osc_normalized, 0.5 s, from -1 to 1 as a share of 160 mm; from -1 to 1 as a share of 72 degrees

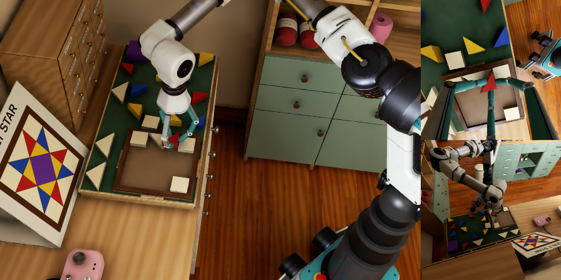R 347 -517 82, 0 0 -100, 1 100 0, 22, tips 0 -18 199, 15 8 199, -15 9 199. Base. Camera 855 156 1165, -43 -44 -79, -77 63 6

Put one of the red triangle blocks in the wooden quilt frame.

[0.011, -0.002, -0.094, 0.000, 0.000, 0.000, 0.92, 0.000, 0.000, 0.000, 0.000, 0.000, 0.000, 0.000, 0.000, 0.000, 0.000, 0.000, 0.000]
